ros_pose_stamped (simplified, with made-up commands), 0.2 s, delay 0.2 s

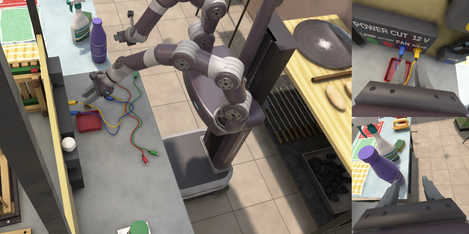R 356 -385 151, 12 -70 -70, -99 -16 -1, 61. L 585 -74 136, 71 2 -71, 3 -100 0, 27. Base. Camera 669 806 1324, -29 -49 -82, -94 31 14
right_pose: {position: {x: 0.3565, y: -0.3851, z: 0.1513}, orientation: {x: 0.700, y: -0.601, z: 0.298, w: 0.246}}
right_gripper: {position: 0.0606}
left_pose: {position: {x: 0.5846, y: -0.0742, z: 0.1360}, orientation: {x: -0.924, y: -0.015, z: -0.382, w: 0.005}}
left_gripper: {position: 0.0274}
base: {forward: 0.0000, left: 0.0000, turn_left: 0.000}

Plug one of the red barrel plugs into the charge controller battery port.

right_pose: {position: {x: 0.3823, y: -0.3269, z: 0.1195}, orientation: {x: 0.636, y: -0.668, z: 0.267, w: 0.278}}
right_gripper: {position: 0.0266}
left_pose: {position: {x: 0.5114, y: 0.0130, z: 0.1347}, orientation: {x: -0.922, y: -0.100, z: -0.371, w: 0.046}}
base: {forward: 0.0002, left: -0.0001, turn_left: 0.000}
